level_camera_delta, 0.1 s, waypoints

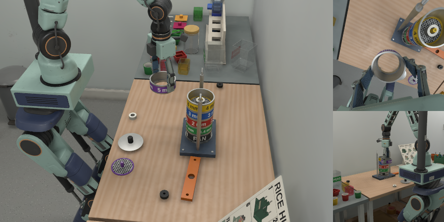R -29 725 1058, 0 100 1, 51 1 -86, 97. Base. Camera 934, -1 64 77, 100 2 0

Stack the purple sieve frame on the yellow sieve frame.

R543455425499491500491 B500501500
